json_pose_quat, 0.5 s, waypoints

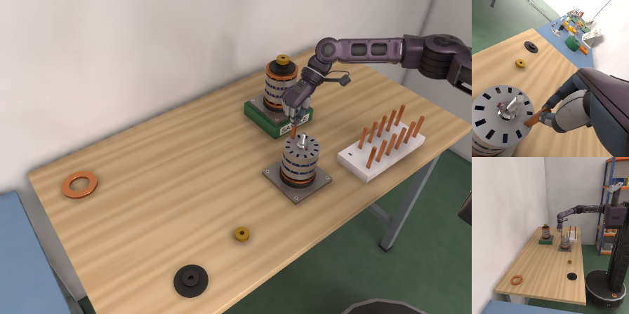R 566 71 194, -6 10 -99, 0 99 10, 0, tips 13 31 104, 14 44 106, 5 38 53, -9 36 47, -18 35 43. Base. Camera 19 681 891, 56 -42 -72, -60 -80 0
{"arm": {"position": [0.566, 0.071, 0.194], "rotation": [0.031, 0.000, -0.998, -0.052], "gripper": 0.000, "thumb": [0.013, 0.031, 0.104], "index": [0.014, 0.044, 0.106], "middle": [0.005, 0.038, 0.053], "ring": [-0.009, 0.036, 0.047], "little": [-0.018, 0.035, 0.043]}, "base": [0.000, 0.000, 0.000]}

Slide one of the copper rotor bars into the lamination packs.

{"arm": {"position": [0.566, 0.071, 0.181], "thumb": [0.015, 0.044, 0.099], "index": [0.016, 0.031, 0.100], "ring": [-0.009, 0.035, 0.047]}}
